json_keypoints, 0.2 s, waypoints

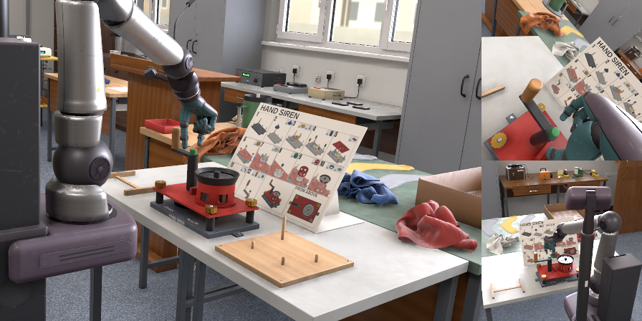R 433 165 176, -3 -1 -100, 93 35 -3, 31, tips 15 15 124, 15 78 126, 7 43 68, -10 40 61, -22 40 55. Base. Camera -405 -1067 489, 61 75 -23, 78 -61 8
{"arm": {"points": [436.5, 166.7, 295.9, 409.0, 156.2, 176.8, 456.4, 174.2, 175.1], "thumb": [15.4, 15.0, 124.4], "index": [14.9, 78.2, 125.6], "middle": [6.7, 43.3, 68.2], "ring": [-10.1, 40.0, 61.3], "little": [-21.9, 40.0, 54.6]}, "base": [0.0, 0.0, 0.000]}

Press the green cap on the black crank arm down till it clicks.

{"arm": {"points": [412.5, 154.4, 299.5, 388.0, 145.4, 179.7, 435.2, 163.2, 179.3], "thumb": [15.5, 15.3, 124.4], "index": [15.1, 78.9, 125.8], "middle": [5.7, 43.3, 74.2], "ring": [-10.4, 40.2, 62.4], "little": [-20.7, 39.6, 58.5]}, "base": [0.0, 0.1, 0.000]}
